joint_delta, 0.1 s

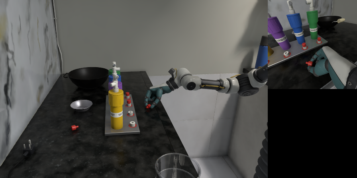R joints 6 43 99 35 -46 67, 548 -432 14, 46 48 -74, 72 -69 0, 6, tips 15 32 124, 16 62 125, 6 43 73, -9 40 65, -21 39 59. Torso joints 323. Base. Camera 731 550 503, -10 -92 -37, -99 11 0

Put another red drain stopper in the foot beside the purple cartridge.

R500514517503487516494t500505498i501495498m500500498r499500497l501500498 B500500500
